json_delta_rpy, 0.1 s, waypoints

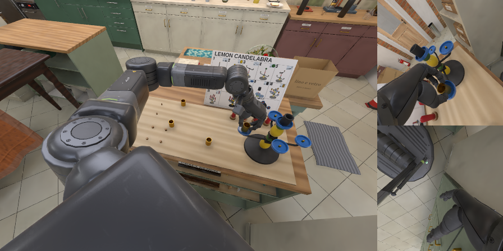R 39 -296 735, -86 -17 -48, 50 -9 -86, 96, tips 15 -12 123, 24 105 124, 6 106 125, -10 40 66, -21 39 60. L 462 115 989, 2 4 -100, -50 87 3, 22, tips 16 -23 124, 25 -62 125, 3 -57 124, -10 -43 56, -22 -42 51. Base. Head 44 53. Camera 45 52 1452, 43 42 -80, 69 -72 0

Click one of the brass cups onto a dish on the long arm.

{"right": {"position": {"x": -0.8, "y": 0.1, "z": 0.1}, "rotation": {"roll": -0.1, "pitch": -0.1, "yaw": 0.1}, "thumb": {"thumb_x": -0.1, "thumb_y": 0.3, "thumb_z": 0.1}, "index": {"index_x": -0.6, "index_y": 0.2, "index_z": -0.1}, "middle": {"middle_x": -0.1, "middle_y": 0.0, "middle_z": 0.0}, "ring": {"ring_x": -0.1, "ring_y": 0.1, "ring_z": -0.2}, "little": {"little_x": -0.5, "little_y": 0.2, "little_z": 0.6}}, "left": {"position": {"x": -5.8, "y": 3.5, "z": 28.9}, "rotation": {"roll": -0.9, "pitch": 0.2, "yaw": 0.0}, "grip": 0.29, "thumb": {"thumb_x": 0.0, "thumb_y": 3.6, "thumb_z": -0.5}, "index": {"index_x": -0.2, "index_y": -6.6, "index_z": -0.1}, "middle": {"middle_x": -0.1, "middle_y": -8.2, "middle_z": 0.0}, "ring": {"ring_x": -0.1, "ring_y": 0.8, "ring_z": 1.9}, "little": {"little_x": 0.8, "little_y": 1.0, "little_z": 0.8}}, "base": {"forward": -0.1, "left": 0.0, "turn_left": 0.0}, "head": {"pan": -0.8, "tilt": -0.3}}
